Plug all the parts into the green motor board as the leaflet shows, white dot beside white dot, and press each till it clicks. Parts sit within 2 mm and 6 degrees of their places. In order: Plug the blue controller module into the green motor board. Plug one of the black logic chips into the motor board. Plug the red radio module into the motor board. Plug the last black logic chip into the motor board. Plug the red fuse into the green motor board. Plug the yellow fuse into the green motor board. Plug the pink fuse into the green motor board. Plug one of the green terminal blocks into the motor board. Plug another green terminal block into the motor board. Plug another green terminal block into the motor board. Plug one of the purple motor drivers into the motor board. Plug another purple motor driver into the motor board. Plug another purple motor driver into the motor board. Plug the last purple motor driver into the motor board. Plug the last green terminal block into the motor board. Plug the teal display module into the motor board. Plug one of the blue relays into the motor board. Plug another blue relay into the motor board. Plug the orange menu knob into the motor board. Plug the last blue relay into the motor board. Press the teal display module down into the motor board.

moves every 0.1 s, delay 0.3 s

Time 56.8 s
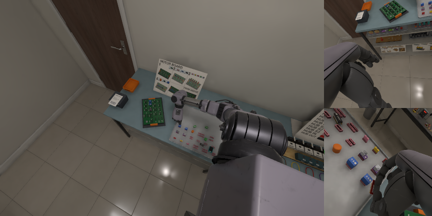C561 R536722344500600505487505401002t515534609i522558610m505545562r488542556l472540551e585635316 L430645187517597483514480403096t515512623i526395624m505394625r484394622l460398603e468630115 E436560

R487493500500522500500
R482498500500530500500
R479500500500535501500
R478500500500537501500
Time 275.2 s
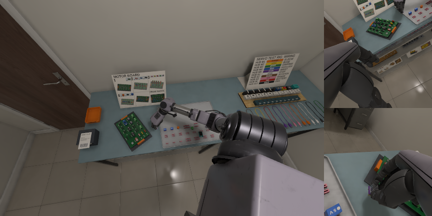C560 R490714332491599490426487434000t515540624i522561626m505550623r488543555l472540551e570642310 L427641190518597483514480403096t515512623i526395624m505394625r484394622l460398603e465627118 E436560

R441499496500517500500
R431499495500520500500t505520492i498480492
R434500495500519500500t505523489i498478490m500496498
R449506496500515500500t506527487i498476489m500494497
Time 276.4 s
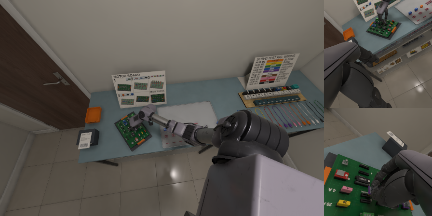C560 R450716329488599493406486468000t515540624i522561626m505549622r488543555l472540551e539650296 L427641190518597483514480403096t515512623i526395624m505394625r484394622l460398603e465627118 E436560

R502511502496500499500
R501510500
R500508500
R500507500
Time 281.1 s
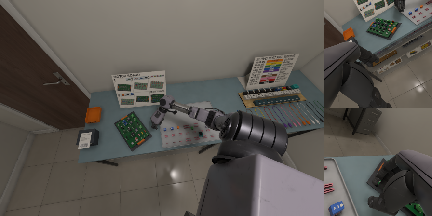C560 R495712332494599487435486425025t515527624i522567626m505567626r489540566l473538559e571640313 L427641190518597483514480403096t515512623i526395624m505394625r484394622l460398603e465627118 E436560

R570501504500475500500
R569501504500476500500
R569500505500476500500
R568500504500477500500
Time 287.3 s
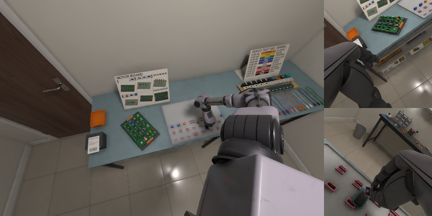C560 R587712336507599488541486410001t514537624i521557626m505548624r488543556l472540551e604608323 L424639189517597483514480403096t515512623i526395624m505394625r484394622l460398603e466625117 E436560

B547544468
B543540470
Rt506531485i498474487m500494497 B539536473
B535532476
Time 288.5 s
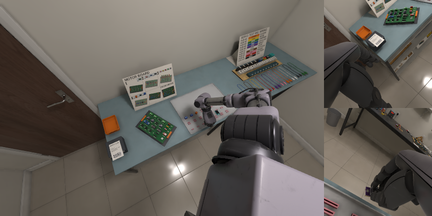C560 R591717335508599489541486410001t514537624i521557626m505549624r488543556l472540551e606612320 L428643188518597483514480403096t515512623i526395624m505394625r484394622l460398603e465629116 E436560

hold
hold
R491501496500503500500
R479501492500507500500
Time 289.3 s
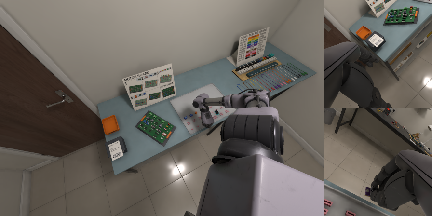C560 R585717333507599488534486407001t514537624i521557626m505549625r488543556l472540551e605613320 L428643188517597483514480403096t515512623i526395624m505394625r484394622l460398603e465629116 E436560

R452500491499538501500
R458499494499538501500
R463499497500538501500
R466500498500538501500
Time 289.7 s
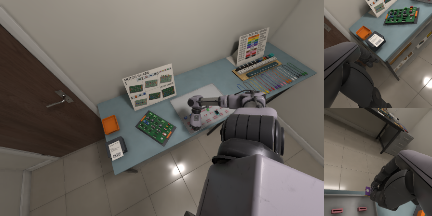C560 R564717327502599487495487401001t515537624i521557626m505549624r488543556l472540551e603616320 L428643188517597483514480403096t515512623i526395624m505394625r484394622l460398603e465629116 E436560

R467500499500539501500
R470500500500538501500
R472500501501539500500t506530486i498472486m500496498
R474501501501538500500
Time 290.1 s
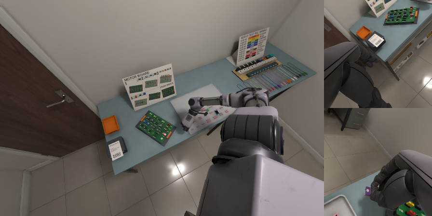C560 R545717325494599488438486423001t515537624i521557626m505549624r488543556l472540551e604613321 L428644188518597483514480403096t515512623i526395624m505394625r484394622l460398603e465629116 E436560

R478501501501533501500
R481501501501529501500
R483500502501526501500
R483499502501525501500
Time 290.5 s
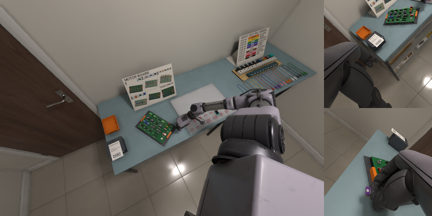C560 R533717326489599493407487466001t514537624i521557626m505549624r488543556l472540551e608611318 L428644188518597483514480403096t515512623i526395624m505394625r484394622l460398603e465629116 E436560

R484499502501525501500
R484500503501526501500
R483500503501528500500
R482500503501530500500i498472485m500497499
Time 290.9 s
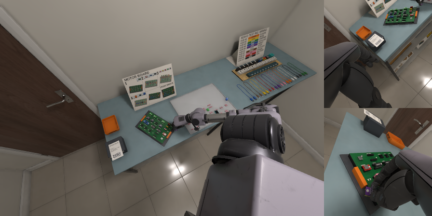C560 R526717327487599497401487503001t514537624i521557626m505549624r488543556l472540551e612619305 L428643188517597483514480403096t515512623i526395624m505394625r484394622l460398603e465629116 E436560

R481501503501532500500
R480501504502536500500
R478500505502538500500
R479500505501538500500
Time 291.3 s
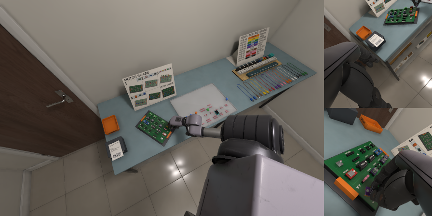C560 R519717328487599502410487542001t514537624i521557626m505549625r488543556l472540551e610632284 L428643188517597483514480403096t515512623i526395624m505394625r484394622l460398603e465629116 E436560

R480500507501537500500
R480500507501539500500
R480500506501538499500
R480500506501537499500
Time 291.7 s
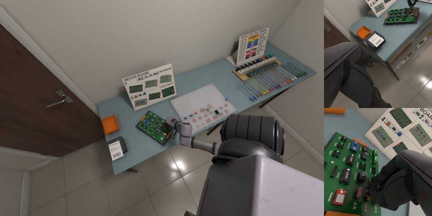C560 R511717331490599509445487582001t514537624i521557626m505549625r488543556l472540551e596644267 L428644188517597483514480403096t515512623i526395624m505394625r484394622l460398603e465629116 E436560

R481500507500537499500
R482500508500538499500
R481500509500539499500
R481500508500538499500
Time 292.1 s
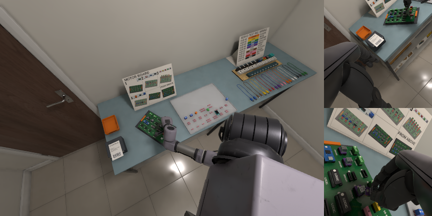C560 R503717334496599513490487599001t514537624i521557626m505549625r488543556l472540551e574653259 L428643188517597483514480403096t515512623i526395624m505394625r484394622l460398603e465629116 E436560

R482500508500537499500
R484500509500537498500
R487501508500531498500
R491502506499522499500
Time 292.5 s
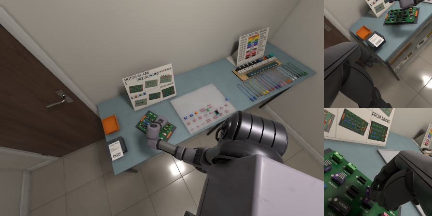C560 R495717337503599513549487586001t514537624i521557626m505549625r488543556l472540551e550657263 L428643188517597483514480403096t515512623i526395624m505394625r484394622l460398603e465629116 E436560

R496503503499513499500
R498502501
hold
Rt508530486m500498499
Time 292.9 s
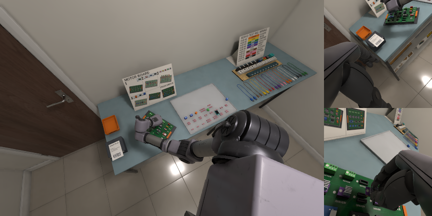C560 R490718340509599510579487560001t514537624i521557626m505549625r488543556l472540551e531654273 L428644188517597483514480403096t515512623i526395624m505394625r484394622l460398603e465629116 E436560

hold
R500503500498500499500
R499509501496500498500t506523491i498476489m500499500r500500499
R499511502496500497500t505521492i498478490m500501500
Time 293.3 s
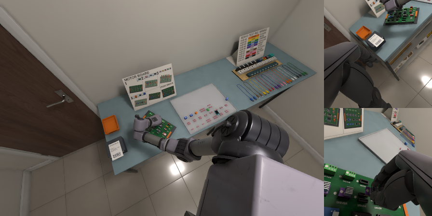C560 R490718340510599510580486559001t514537624i521557626m505549625r488543556l472540551e529654275 L428643188517597483514480403096t515512623i526395624m505394625r484394622l460398603e465629116 E436560

R499510501
R500509500499500500500
R500508500
R500507500
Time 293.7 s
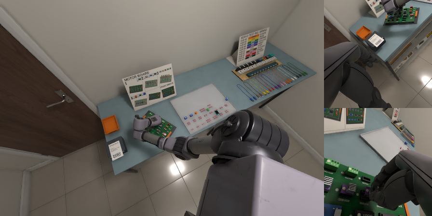C560 R489721340513599506579486559002t515536624i521557626m505549625r488543555l472540551e526653277 L428643188517597483514480403096t515512623i526395624m505394625r484394622l460398603e465629116 E436560

R501508500t505523491i498477489m500499500r500500501
R500508500
R500511499t506526489i498476488m500497499
R500512499t504531485i498481492m500488492
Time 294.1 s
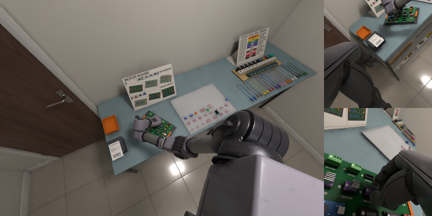C560 R489724340513599505579487559002t515537624i521557626m505550625r488543555l472540551e525652278 L428643188517597483514480403096t515512623i526395624m505394625r484394622l460398603e465629116 E436560

Rt505532484i498480491
R501508499
R501503499
R501499499
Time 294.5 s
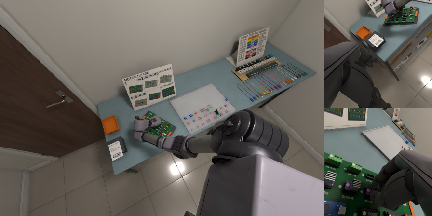C560 R489725341513599505579486559001t513537624i521557626m505549623r488543556l472540551e524652278 L428644188518597483514480403096t515512623i526395624m505394625r484394622l460398603e465629116 E436560

R501497500
R500497500
R500497500
hold
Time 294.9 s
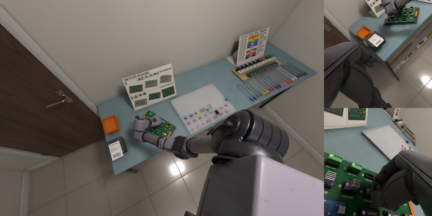C560 R489724340512599505579487559000t513538623i521558626m505548623r488543556l472540551e525652278 L428643188518597483514480403096t515512623i526395624m505394625r484394622l460398603e465629116 E436560

hold
R500499500t502517494i499489496m500495497
Rt499500500i500499500m500501500
R500499500t500499500i500501500
R500499500m500501500
R500498500t500500499i500501499
R500496500m500501500
R500492500t500496500i500504500m500506500
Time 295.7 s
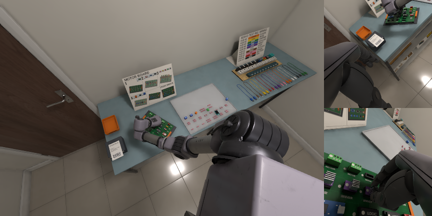C560 R489724340513599505579487559003t513536624i521559627m505549623r488543556l472540551e525652278 L428643188517597483514480403096t515512623i526395624m505394625r484394622l460398603e465629116 E436560

R501489501t501491500i501507499m500515500r500498504l500499504
R509484503t502488500i501509499m500518501r500497506l501498505
R521480505t501489501i501509500m500516502r500497507l501498506
R539484510499500501500t501489501i501509501m500513502r500499506l500499504
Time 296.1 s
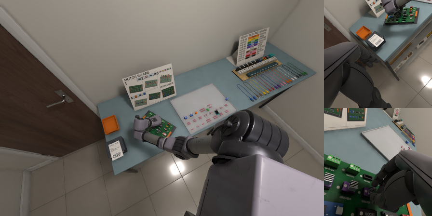C560 R489722340512599505579487559006t513534623i522561626m505551623r488543556l472540551e526652277 L428643188518597483514480403096t515512623i526395624m505394625r484394622l460398603e465629116 E436560

R553490514499500502500t500492501i501508500m500509501l500500503
R562496517499500502500m500506500l500500502
R563499517t500499500r500500501
R564500517499500501500
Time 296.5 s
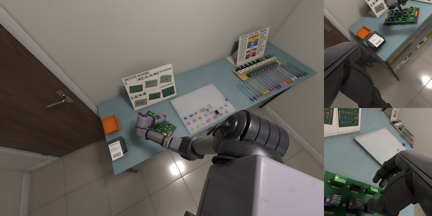C560 R495716342512599505579487559032t515523624i523571625m505569625r489540563l473538557e536655277 L428643188518597483514480403096t515512623i526395624m505394625r484394622l460398603e465629116 E436560

R562500517499500502500
R562500517499500502500
R564499518499500502500
R564499517
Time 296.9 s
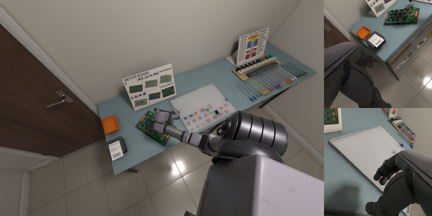C560 R525714350509600503580491560045t515517625i523577625m505577625r489540566l473538559e563655283 L428643188518597483514480403096t515512623i526395624m505394625r484394622l460398603e465629116 E436560

R563500517499500502500
R563500517
R564499517499500502500
R564499517499500502500
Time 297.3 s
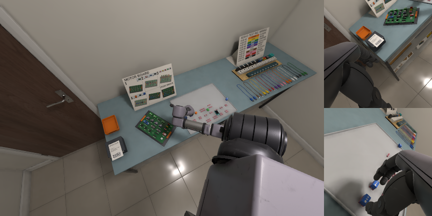C560 R551714357506600502580494560045t515517624i523577625m505577625r489540566l473538559e591643293 L428643188518597483514480403096t515512623i526395624m505394625r484394622l460398603e465629116 E436560

R565500517499500502500
R561504517499500502500
R557509516
R543513512500501501500
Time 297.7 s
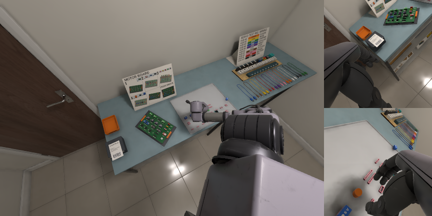C560 R579714364503600501580497560045t515517624i523577625m505577625r489540566l473538559e610620306 L428643188518597483514480403096t515512623i526395624m505394625r484394622l460398603e465629116 E436560

R528515506500500501500
R514514503
R504510501
R500505500
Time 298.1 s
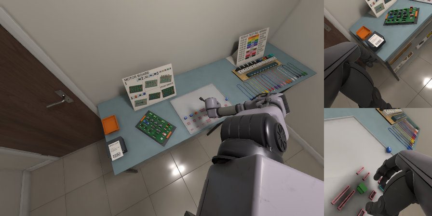C560 R602718371500600500580500559045t515517624i523577625m505577625r489540566l473538559e615609311 L428644188518597483514480403096t515512623i526395624m505394625r484394622l460398603e465629116 E436560

R500502499
hold
hold
R499494501
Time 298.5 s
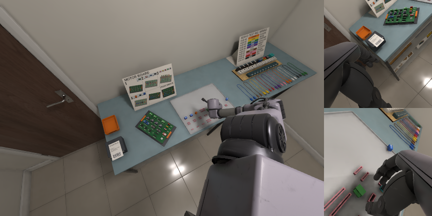C560 R605722371500600500580501560045t515517624i523577625m505577625r489540566l473538559e614614308 L428643188517597483514480403096t515512623i526395624m505394625r484394622l460398603e465629116 E436560

R500489500
R501491500
R500497500
hold
